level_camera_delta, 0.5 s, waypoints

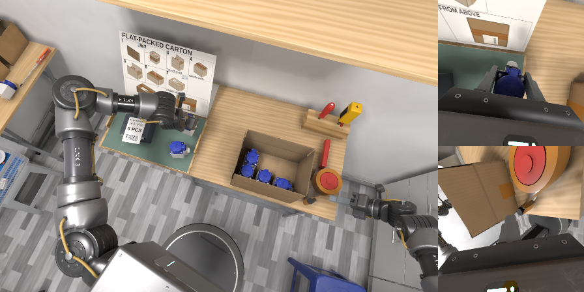R 431 918 116, -70 64 31, 58 77 -27, 0. L -119 935 448, 18 89 42, 92 0 -39, 54. Base. Camera 1046, 1 94 33, 100 -1 0

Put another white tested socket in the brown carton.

R500500500500500500501 L607358433493497493490 B500500500
